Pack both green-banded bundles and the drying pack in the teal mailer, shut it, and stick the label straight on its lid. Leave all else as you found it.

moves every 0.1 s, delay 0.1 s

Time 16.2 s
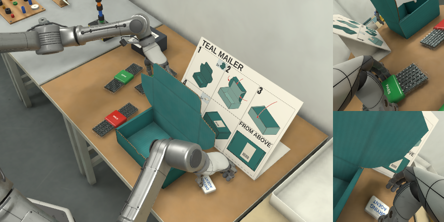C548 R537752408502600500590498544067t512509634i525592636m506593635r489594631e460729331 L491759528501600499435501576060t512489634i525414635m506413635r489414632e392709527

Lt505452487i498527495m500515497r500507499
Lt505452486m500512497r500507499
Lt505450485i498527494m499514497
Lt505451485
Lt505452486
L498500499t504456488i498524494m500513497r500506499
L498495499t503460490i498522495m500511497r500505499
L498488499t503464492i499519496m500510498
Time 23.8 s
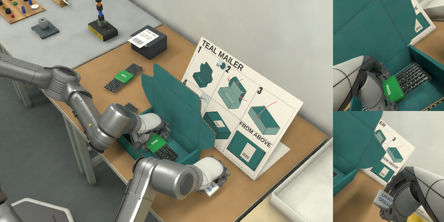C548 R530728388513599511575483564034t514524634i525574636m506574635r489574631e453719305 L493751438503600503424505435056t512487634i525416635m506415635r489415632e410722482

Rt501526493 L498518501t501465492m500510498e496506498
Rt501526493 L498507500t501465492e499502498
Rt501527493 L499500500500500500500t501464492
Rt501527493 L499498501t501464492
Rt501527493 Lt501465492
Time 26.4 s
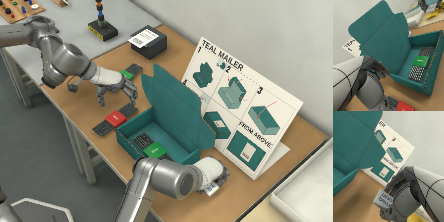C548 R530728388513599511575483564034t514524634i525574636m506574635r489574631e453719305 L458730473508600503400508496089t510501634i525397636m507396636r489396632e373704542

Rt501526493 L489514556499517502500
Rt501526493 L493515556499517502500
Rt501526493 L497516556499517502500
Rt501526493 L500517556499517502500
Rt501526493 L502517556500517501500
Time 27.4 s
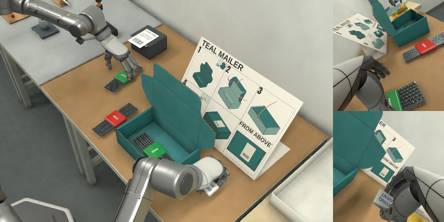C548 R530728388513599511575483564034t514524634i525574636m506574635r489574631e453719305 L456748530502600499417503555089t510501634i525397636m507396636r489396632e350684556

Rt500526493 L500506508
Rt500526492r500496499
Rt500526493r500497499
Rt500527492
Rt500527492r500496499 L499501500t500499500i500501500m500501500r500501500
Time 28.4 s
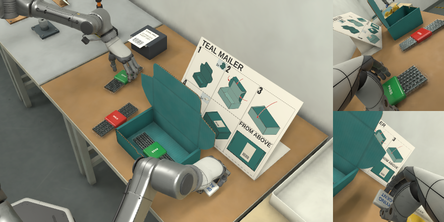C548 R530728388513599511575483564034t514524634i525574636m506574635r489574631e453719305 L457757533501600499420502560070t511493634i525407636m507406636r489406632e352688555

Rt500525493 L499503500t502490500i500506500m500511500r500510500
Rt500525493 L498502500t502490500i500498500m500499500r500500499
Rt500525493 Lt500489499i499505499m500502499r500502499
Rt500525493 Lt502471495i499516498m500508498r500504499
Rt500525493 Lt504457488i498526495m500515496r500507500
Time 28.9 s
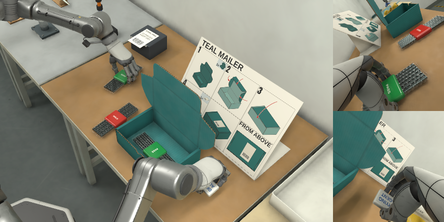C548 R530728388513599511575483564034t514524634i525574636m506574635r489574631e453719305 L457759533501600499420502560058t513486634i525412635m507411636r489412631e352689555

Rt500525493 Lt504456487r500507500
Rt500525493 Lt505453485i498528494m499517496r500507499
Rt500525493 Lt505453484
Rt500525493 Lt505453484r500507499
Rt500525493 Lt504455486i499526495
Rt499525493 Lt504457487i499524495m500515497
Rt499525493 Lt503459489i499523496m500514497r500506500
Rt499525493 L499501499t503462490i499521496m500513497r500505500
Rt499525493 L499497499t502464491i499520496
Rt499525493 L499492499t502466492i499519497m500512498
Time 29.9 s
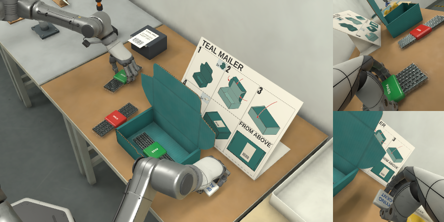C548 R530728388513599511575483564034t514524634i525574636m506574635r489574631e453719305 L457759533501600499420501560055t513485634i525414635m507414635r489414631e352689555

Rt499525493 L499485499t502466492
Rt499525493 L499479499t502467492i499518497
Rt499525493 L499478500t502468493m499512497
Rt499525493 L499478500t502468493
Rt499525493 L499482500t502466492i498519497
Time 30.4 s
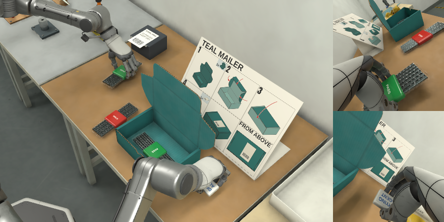C548 R530728388513599511575483564034t514524634i525574636m506574635r489574631e453719305 L457750533502600499420502560056t513485634i525414635m507414636r489414631e351685556

Rt499525493 L500487499t502465492
Rt499525493 Lt502464491i498520496m499513497
Rt499525493 L499496500t502463491
Rt499525493 Lt502463491
Rt499525493r500497499 Lt502462491i499521497
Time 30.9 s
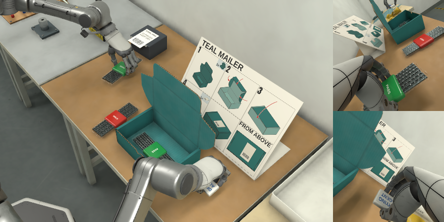C548 R530728388513599511575483564034t514524634i525574636m506574635r489574631e453719305 L457747533502600499420502560056t513485634i524414635m506414636r488414631e351683556

Rt499525493 L498497497t502462491
Rt499526493 L496493486500497500500t502463491
Rt499526493 L494488474500492499500t502463491i499521496m500513497
Rt499525493 L492483461501488498500t502463491
Rt499525493 L490482451500485498500t502463491i499520496
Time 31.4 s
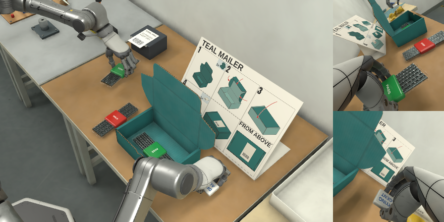C548 R530728389513599511575483564034t514524634i525574636m506574635r489574631e453719305 L455744523503600500414502551056t513485634i525414636m507414636r489414631e348682557

Rt499525493i499487496 L492481446500483498500t502463491
Rt499526493 L496481445500482498500t502464491
Rt499526493 L501481446500481497500t502464491
Rt499527492i499486496 L504482446499481497500t502464491
Rt499527492 L509482446499481497500t502464491
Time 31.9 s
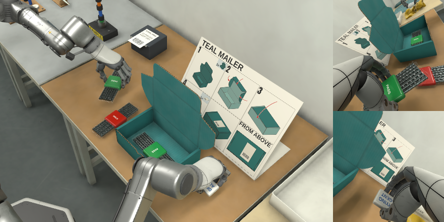C548 R530728388513599511575483564034t514524634i525574635m506574635r489574631e453719305 L454735498506600501403506523055t513486634i525414636m507414636r489414631e352690554

Rt499527492i499485496 L513483447500482498500t502464491
Rt499528492 L517485448500482498500t502464491m499512497e562517467
Rt499528492 L520487448500482498500t502464491e565513461
Rt499527492 L524490449501482498500t502464491e565511454
Rt499527492 L527494451501482499500t502464491e562508448
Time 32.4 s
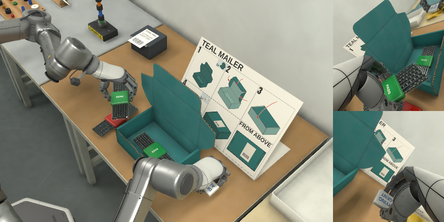C548 R530728388513599511575483564034t514524634i525574635m506574635r489574631e453719305 L465728467510599504402511485056t513486634i525414636m507414636r489414631e387703534

Rt499527492 L531497453501482499500t502464491e556505445
Rt499527492i498486496 L533501456501482498500t502464491e549504442
Rt499527492 L535504460501481498500t502464491e542503442
Rt499527492 L536508464501481498500t502464491e537493446
Rt499527492i499485496 L534513470501481497500t502464491e534479454
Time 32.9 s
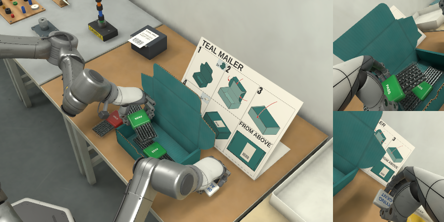C548 R530728388513599511575483564034t514524634i525574635m506574635r489574631e453719305 L483730445511599508413513453055t513486634i525414636m507414636r489414631e412704504

Rt499527492 L530517476500483498500t501464491e529471463
Rt499527492 L520523487498488501500t501464491e519475478
Rt499527492 L509528497496493504500t501464491e509484491
Rt499527492 L502532503495497506500t501464491e501498499
Rt499527492 L500532504494499506500t501464491e497509500
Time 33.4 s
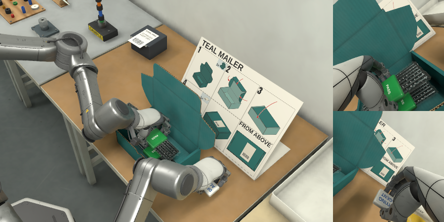C548 R530728388513599511575483564034t514524634i525574635m506574635r489574631e453719305 L493744438506600505424508436056t513486634i525414636m507414636r489414631e421695494

Rt499527492 L499527503496500504500t501464491e496512499
Rt498527492 L499519501498501502500t501464491e497509498
Rt498527492 L499509501t501464491e499504498
Rt498527492 Lt501464491
Rt498527492 Lt501464491
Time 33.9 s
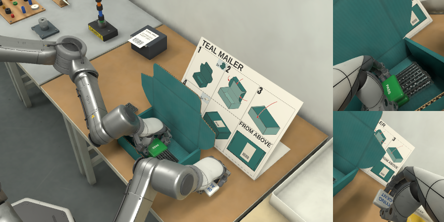C548 R530728388513599511575483564034t514524634i525574635m506574635r489574631e453719305 L493753439501600501423502436056t513486634i525414636m507414636r489414631e419699494

Rt498527492 Lt501464491
Rt498527492 L498498500t501473495i499515498m500509498r500504500
Rt498527492 Lt500491499i499505499m500503499r500501500
Rt498527492 L499497500t500501500i500499500m500499500r500499500
Rt498527492 L499496500
Rt498527492 L499494500i500499500m500499500r500499500
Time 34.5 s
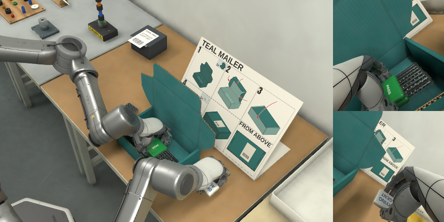C548 R530728388513599511575483564034t514524634i525574635m506574635r489574631e453719305 L493753438502600501423502436060t512488634i525413636m507412636r489413632e419699494

Rt498527492 L498483500502500498500t500499500i500499500m500499500r500498500
Rt498527492 L497471500504499495500t500502500i500497500m500497500r500496500
Rt498527492 L494462500506499495500t499506500i500494500m500494500r500494500e509473501
Rt498527492 L488459498507500496500t499507500i500492500m500492500r500492500e514453501
Rt498527492 L474463493510500498500t499504500i500495500m500495500r500495500e515442497
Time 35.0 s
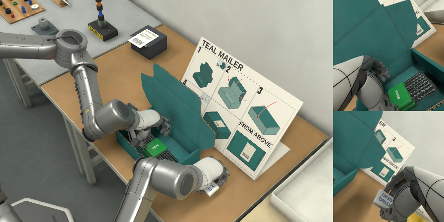C548 R530728388513599511575483564034t514524634i525574635m506574635r489574631e453719305 L491738438509599509424512436070t512492634i525406636m507406636r489406632e423688495

Rt498527492 L461472489512501499500t500501500i500499500m500499500r500498500e513446490
Rt498527492 L460483490511503494500e508464491
Rt498527492 L466493493508505488500
Rt498527492 L473501498505506484500
Rt498527492 L477504503503507483500
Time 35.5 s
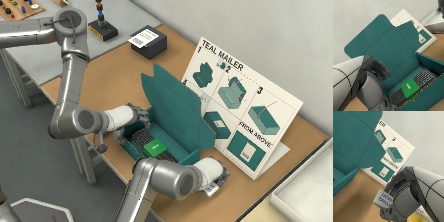C548 R530728388513599511575483564034t514524634i525574635m506574635r489574631e453719305 L474730434527593524425536445072t511493634i525405636m507405636r489404632e426673493

Rt498527492 L480506508501508483500
R497498502t498527492 L481507511500508483500e494505515
R489497511t498527492 L480508516499508483500e493503517
R479497521t498527492 L479508521497509483500e490504522
R470498533500503500500t498527492 L478508527496510484500e485507531
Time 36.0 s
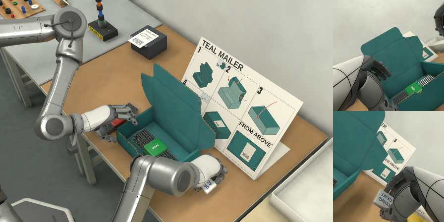C548 R526728393513599511575483564034t514524634i525574635m506574635r489574631e453720307 L466733441559579516432559456072t511493634i525405636m507405636r489404632e422676502

R466500541500505501500t498527492r501496499 L476508532495510485500e476516543
R465502545500507501500t498527492 L473506540493511487500e460523558
R466503546500507501500t498526492 L471503547492511489500e445520569
R466504547500506501500t498526492r500497499 L469498551491510493500e430510575
R467506547500505501500t498527492 L470492551490509498500e420496571
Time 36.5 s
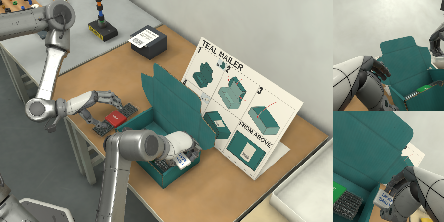C548 R509730416513599510582484555034t514524634i525574635m507574635r490574631e457730325 L452734461575565494438568460072t511493634i525405636m507405636r489404632e399684532

R467507546500504501500t498528492 L474482549489507504500e423468560
R468509545500503501500t498528492m500492498 L478473545489504510500e429443548
R473513538500503502500t498528492 L484468536489502513500e438436533
R478517530499503503500t498528492 L490467526489500514500e457427515
R487518518497502504500t498527492 L496472514491500512500e492411492
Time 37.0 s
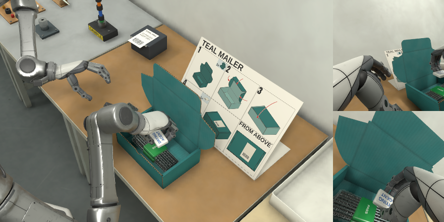C548 R493736437511599509586486549034t514524634i525574635m507574636r490574631e456738347 L442721482563574475426547452072t511493634i525405636m507405636r489404632e366657553

R496518507496501505500t498527492 L501478508494499510500e514408475
R501517500496500505500t498527492 L504482507496498508500e512426473
R501517499496500505500t498527492 L504484507497497508500e497452483
R499516500497500504500t498527492 L503484508496497507500e486470492
R499515500t498527492 L503484507496498506500e483478496
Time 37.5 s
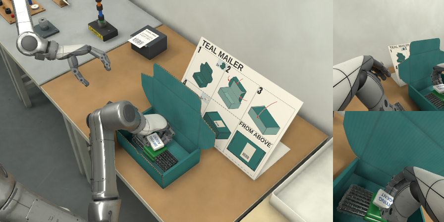C548 R492746439502600501587498549034t514524634i525574635m507574636r490574631e455739350 L443712486553579469422531446072t511493634i525405636m507405636r489404632e365624545

R499512500499500501500t499527492 L503488504497499504500e488486498
Rt499527492 Le495494499
Rt499527492 L500498499500500501500
R500499499t499527492
Rt499527492 L499499499
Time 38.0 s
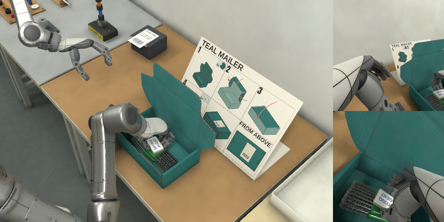C548 R492749439501600500587499549034t514524634i525574635m507574636r490574631e454740350 L444709487549580467421526444072t511493634i525405636m507405636r489404632e361620544

Rt499527492
Rt499527492
Rt499527492
R500499499t499527492
Rt499527492
Rt499527492
R499499499t499527492
Rt499519495i499490497m499494498r500498500 Lt500498500i500501500m500502500r500502500
Rt500506499i500497499m500498499r500499500 Lt501495500i500505500m500506500r500505500
R499498499t500499500i500501500m500501500r500501500 Lt501492500i500508500m500509499r500508500
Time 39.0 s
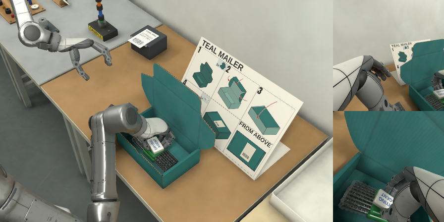C548 R492749439501600500587499549035t514523634i525574635m507574635r490575631e454740350 L443709487549580467421526444068t512491634i525407636m507408636r489407632e362620544

Lt502490500i500510500m500510499r500510500
R500495499501500499500i500501500m500501500r500501500 Lt502489500i500510500m500510500r500510500
R499483499504500496500t500500499i500501500m500501500r500501500 Lt502490500i500511500m500510500r500511500
R498471498506500494500t500498500i500503500m500503500r500503500 Lt502491500i500506500m500505500r500505500
R499461493506499494500t499494500i500507500m500508500r500507500 Lt500498500i500506500m500505500r500505500
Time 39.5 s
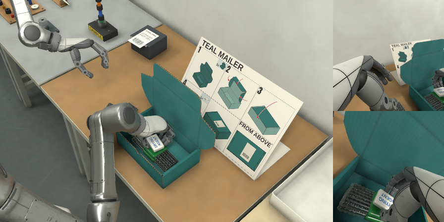C548 R492742439506600505587492548040t514521633i525577635m507577636r490577631e455740349 L444709487549580467421526444037t514476634i525423636m507423635r489422632e362620544

R501456488506498497500i500507500r499507500e512487493 Lt500498500r500504500
R506454480506497501500t500498500r499505500 Lt500498500m500501500
R511454474506496503500 Lt501486497i499508498m500503499
R517457470507495505500 Lt500498500i499500500m500501500
R522460469508494506500 Li500498500
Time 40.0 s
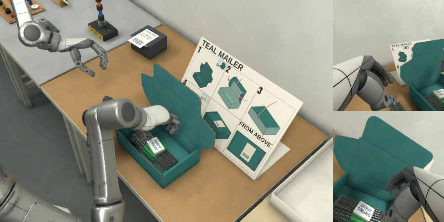C548 R497719429504598517584487552051t513517634i525584636m507584636r489584631e461732342 L443709487549580467421526444022t516467633i524430635m507427635r489426632e362620544

R528464468509494506500i499500500
R534469469510493507500
R541475471511493508500
R546482473512492508500
R549490478512492508500
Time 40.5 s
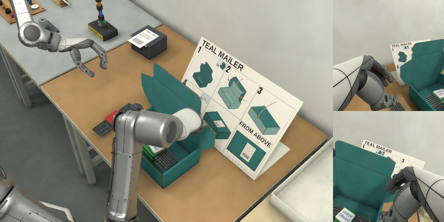C548 R516704414487593535578488562051t513517634i524584635m507584636r489584631e465723332 L443709487549580467421526444029t515472634i525427635m507426635r489426632e362620544

R552496483513492508500
R553503491513491508500e514488517
R552511498513491508500
R548519508513491509500
R542525517512492508500
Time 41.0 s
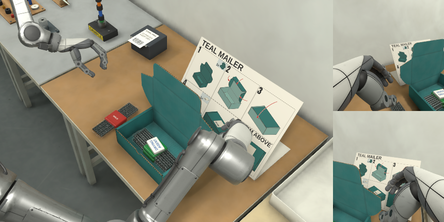C548 R543707411464578551568485571051t513517634i524584635m507584636r489584631e473715340 L444709486549581467421526444029t515472634i525427635m507426635r489426632e362620544

R531530528511493507500
R518533535510494506500
R500533538507495505500
R487528536504497503500
R482520527
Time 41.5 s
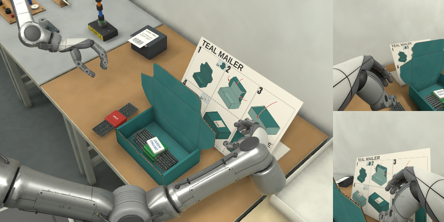C548 R550722428449563558562480576051t513517634i524584635m507584636r489584631e478711358 L444709487549581467421526444029t515472634i525427635m507426635r489426632e362620544

R484513516500500500500
R491506507
R496501502
R498499500
hold
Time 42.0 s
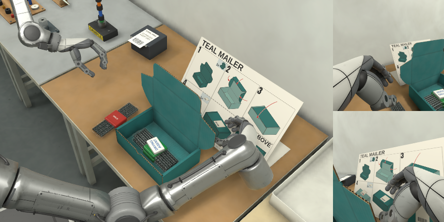C548 R546726432449563559562480576051t513517634i524584635m507584636r489584631e475716358 L444709487549581467421526444029t515472634i525427635m507426635r489426632e362620544

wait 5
L502499499501500499500
L510497497503501498500e510505499
R498499500 L520494494506502496500e517508498
L530491490509503494500e524511496
R499499500 L538488485511504492500e531515494
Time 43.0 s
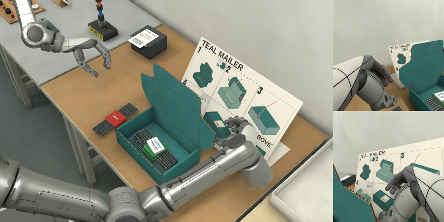C548 R546726432449563558562480576051t513517634i524584635m507584636r489584631e475716358 L450708485552581471421532448030t515472634i525427635m507426635r489426632e368623543

L545483479512504490500e537520491
L549478473512502488500e542526489
L552475468512500488500e545532487
L551472464510499489500e545537484
L548469464508497490500e543541482
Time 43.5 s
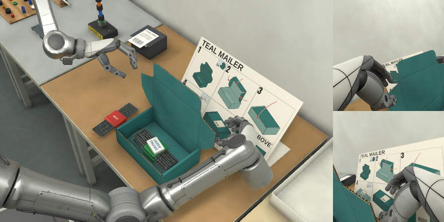C548 R546726432449563558562480576051t513517634i524584635m507584636r489584631e475716358 L477697473564576486426555461030t515472634i525426635m507426635r489426632e390635536

L543468466505494492500e540545482
L538469471502492495500e537547479
L531472477500491499500e532547479
L524477484498491502500e527546478
L518483491496491504500e522544478
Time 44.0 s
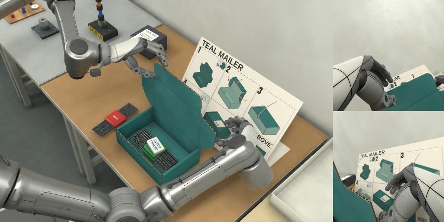C548 R546726432449563559562480576051t513517634i524584635m507584636r489584631e475716358 L498682458569572498435561456030t515472634i525427635m507426635r489426632e408657525

L514489496496492506500e519540478
L510493499496494507500e514533481
L506497501496495507500e510526484
L503499502497496505500e506519489
L500499502498498503500
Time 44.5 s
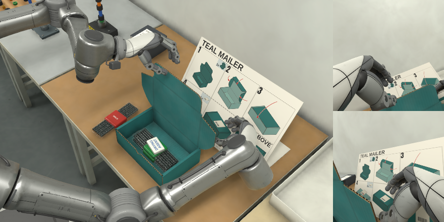C548 R546726432449563559562480576051t513517634i524584635m507584636r489584631e475716358 L504678456559581500433549444030t515472634i525427635m507426635r489426632e414672516

hold
hold
hold
Le501508497
L499499500e502526491
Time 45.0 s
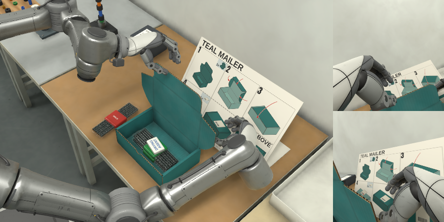C548 R546726432449563558562480576051t513517634i524584635m507584636r489584631e475716358 L504679457557582500433547443030t515472634i525427635m507426635r489426632e415674516

L499499499e503542483
Le503550476
Le502550471
Le501548467
Le500545463
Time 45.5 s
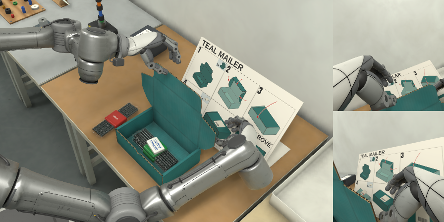C548 R546726432449563558562480576051t513517634i524584635m507584636r489584631e475716358 L504678456557582499432546443030t515472634i525427635m507426635r489426632e416698503

L498500501e499531472
Le499513487
hold
hold
hold
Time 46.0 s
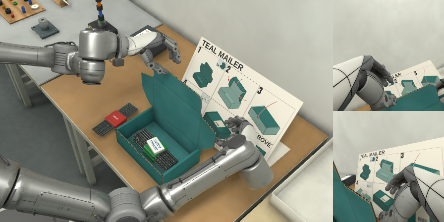C548 R546726432449563558562480576051t513517634i524584635m507584636r489584631e475716358 L504679457557582500433547443030t515472634i525427635m507426635r489426632e416705496

L499508500t500499500i500501500m500502500r500502500e497500507
L499516500t501495500i500504500m500505500r500506500e495499513
L498521501m500505500e493499518
L498521501t501496500i500504500m500505500r500506500e493499517
L498518501t501497500i500504500m500505500r500506500e494502511
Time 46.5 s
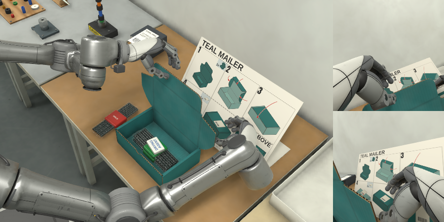C548 R546726432449563558562480576051t513517634i524584635m507584636r489584631e475716358 L504686457557582500433547442021t516468634i525430635m507431635r489432632e413705502

L498514500t501497500i500504500m500505500r500506500e495506504
L498508500t501497500i500505500m500505500r500506500e496506501
L498502500t501496500i500505500m500505500r500506500e498503500
Li500505500m500505500r500506500e500499501
Lt501496500i500505500m500505500
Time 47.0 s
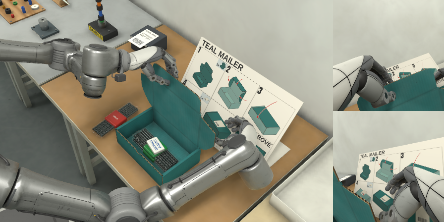C548 R546726432449563559562480576051t513517634i524584635m507584636r489584631e475716358 L504691456557582500433547443008t516463634i525437635m507439636r489441632e412707503

Lt501496500i500505500m500505500
L498499499501500499500i500506500
L493500495504500494500t500493498i499505498m500502499r500502500
L487502490508500490500t503476490i497513494m499506496r500503500
L484504488511500488500t505462479i495521488m499510493
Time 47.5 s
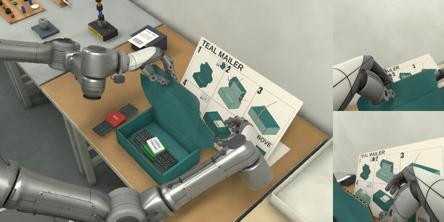C548 R546726432449563558562480576051t513517634i524584635m507584636r489584631e475716358 L503691455562579503436553444001t517460634i525442636m507444635r489445632e411708503

L484504488511500487500t506459476i495524487m499512493r500502499e492515499
L484504488511500486500t505461477i495525487m499513493r500509495
L485505489511500486500t505462478
L486506490512500486500t505462479
L488507491512500487500t504462479
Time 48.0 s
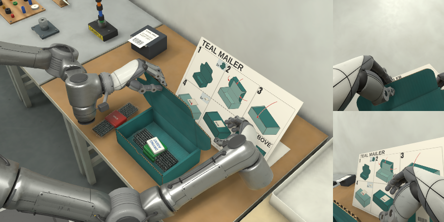C548 R546726432449563558562480576051t513517634i524584635m507584636r489584631e475716358 L496693449579559518452577458000t518456633i524441635m507444635r488447632e407714503

L489509493511500487500t504462478r501507496
L491510494511500486500t504463478i496526486e495502506
L493512496512500486500t504463479e496500506
L495515498511500487500t504463479e496501505
L498522500509500489500t504464479e496504503
